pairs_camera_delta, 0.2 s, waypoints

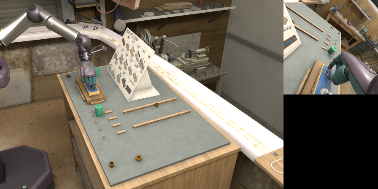R -257 -42 1415, 0 86 52, 28 50 -82, 3, tips 8 34 123, 18 59 126, 6 45 63, -10 43 56, -22 42 51. Base. Camera 792, 0 -85 -52

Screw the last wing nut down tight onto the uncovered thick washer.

position x=-1 y=+0 z=+0 rotation rx=-0.1 ry=+0.5 rz=+0.7 grip=-3 thumb thumb_x=+15 thumb_y=+18 thumb_z=-5 index index_x=+0 index_y=-18 index_z=-7 ring ring_x=+0 ring_y=+0 ring_z=+0 little little_x=+0 little_y=+0 little_z=+0 | base forward=+0 left=+0 turn_left=+0.0
